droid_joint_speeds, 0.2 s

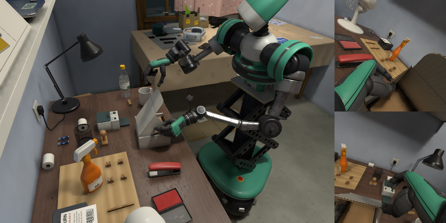R joints 56 22 -36 112 9 -95 64, 601 -94 279, 35 18 -92, 89 -37 27, 47, tips 15 16 124, 24 78 125, 6 78 125, -10 40 66, -21 39 60. L joints 27 14 -38 95 -38 -46 141, 644 49 118, 76 -58 -29, -60 -80 0, 0, tips 16 -40 124, 16 -55 125, 6 -45 63, -10 -43 56, -22 -42 51. Torso joints 212. Base. Camera 966 831 821, -35 -73 -58, -90 43 0

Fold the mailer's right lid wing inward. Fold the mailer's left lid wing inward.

[0.59, -0.36, -0.24, -0.78, 0.27, -0.01, -0.63, 0.51, 0.000, 0.000, 0.000, 0.000, 0.000, 0.000, 0.000, 0.000, 0.000, 0.000, 0.000, 0.000, 0.000, 0.000, 0.000, 0.00, 0.00, 0.00, 0.00, 0.00, 0.00, 0.00, 1.00, 0.000, 0.000, 0.000, 0.000, 0.000, 0.000, 0.000, 0.000, 0.000, 0.000, 0.000, 0.000, 0.000, 0.000, 0.000, 0.000, 0.000, 0.000, 0.00]
